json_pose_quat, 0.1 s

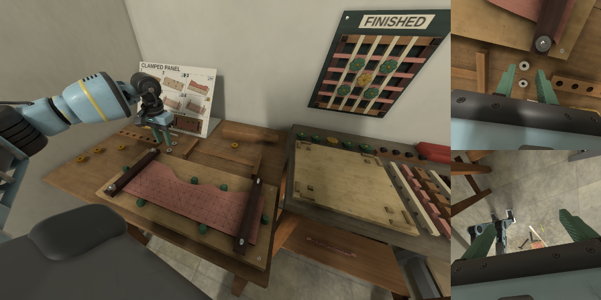R 380 -399 955, 0 0 -100, 1 -100 0, 110. L 512 477 864, -1 0 -100, -13 99 0, 35. Base. Head 29 41. Camera 216 40 1228, 66 36 -66, 48 -88 0
{"right": {"position": [0.380, -0.399, 0.955], "rotation": [0.002, -1.000, -0.005, -0.001], "gripper": 0.110}, "left": {"position": [0.512, 0.477, 0.864], "rotation": [0.007, 0.065, -0.998, 0.000], "gripper": 0.035}, "base": [0.000, 0.000, 0.000], "head": [0.498, 0.720]}

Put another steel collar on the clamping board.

{"right": {"position": [0.379, -0.399, 0.955]}, "left": {"position": [0.520, 0.476, 0.838], "rotation": [0.005, 0.065, -0.998, -0.001]}}
